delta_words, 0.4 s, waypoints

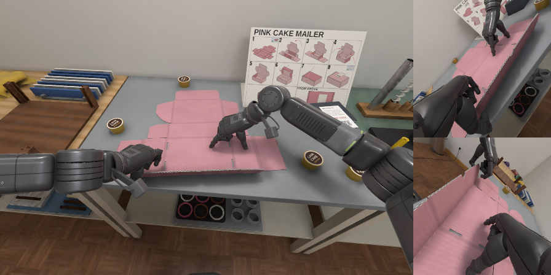R 78 492 401, -1 100 2, -100 -1 4, 73, tips 15 -13 123, 15 105 124, 7 43 75, -10 40 66, -22 39 60. L -156 467 277, 3 100 7, -41 8 -91, 26, tips 16 -19 107, 16 -75 108, 6 -44 74, -9 -40 66, -21 -39 59. Base. Head -3 39. Camera 1264, 1 74 67, 100 -1 0

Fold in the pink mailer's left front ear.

R right 1 down 21 near 6 tipnear 1 close 15t511522505i503487503m500500500r500500500l500500500 L left 7 down 1 near 2 cw 2 close 1t500500500i499500500m500500499l499500501
